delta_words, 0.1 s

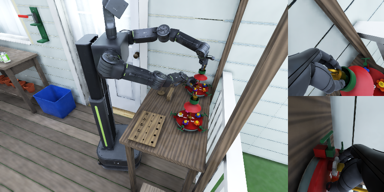R 413 725 1047, 69 70 -17, 30 -6 95, 45, tips 8 12 104, 14 71 105, 3 69 105, -10 70 102, -23 71 92. L 451 547 1029, 0 100 0, -58 0 -81, 19, tips 12 -24 104, 20 -55 105, 5 -55 105, -8 -34 53, -18 -33 48. Base. Camera 774, 0 62 78, 100 0 0

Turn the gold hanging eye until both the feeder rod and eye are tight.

R down 7 near 2 tipnear 1 tipleft 1 open 1t504499500i504498501m500500500r500500500l500501500 L right 1 down 3 away 1 cw 22 tipleft 1 close 15t502488497i499507498m500507498r500500499l501500498 B500500500
